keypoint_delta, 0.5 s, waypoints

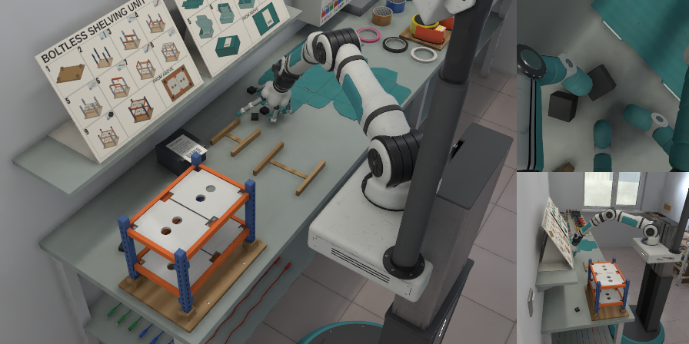R 45 1395 1748, -27 92 29, 63 40 -67, 40, tips 0 -28 132, 109 -35 133, 16 22 133, -17 22 133, -113 -37 129. Base. Camera 1417, 1 70 72, 100 -1 0

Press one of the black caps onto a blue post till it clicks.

R486504516508511487511503485t500500500i504499496m499500500r500500500l500499500 B500500500
